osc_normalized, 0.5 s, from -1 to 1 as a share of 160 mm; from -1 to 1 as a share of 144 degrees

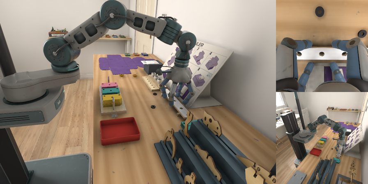R 691 -69 836, 0 0 -100, 69 72 0, 77, tips 0 -48 157, 48 0 158, 0 48 158, -48 0 158. Base. Camera 357 -639 1186, 23 86 -46, 97 -23 5

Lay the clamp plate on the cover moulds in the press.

[0.002, 0.002, -0.043, 0.000, 0.000, 0.000, 0.10, 0.000, 0.030, -0.001, -0.034, 0.000, 0.000, 0.000, -0.034, 0.000, 0.034, 0.000, 0.000, 0.000, 0.000, 0.000]
